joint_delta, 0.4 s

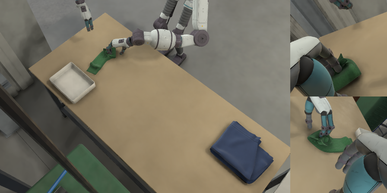R joints 72 43 -38 97 76 -76 -25, 758 -208 135, 0 0 -100, 50 86 0, 50, tips 21 23 153, 30 93 154, 6 93 154. L joints 57 32 -38 102 52 -53 -9, 753 48 31, 20 -21 -96, -64 72 -28, 54, tips 21 -20 153, 29 -95 155, 6 -95 154. Torso joints 452. Base. Camera 1520 1111 1677, -34 -35 -88, -68 73 -2

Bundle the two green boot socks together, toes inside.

R501500500499500500500500t500500500i500501500m499500500 L498499500498501506496496t500497500i500501500m500499500 B500500500
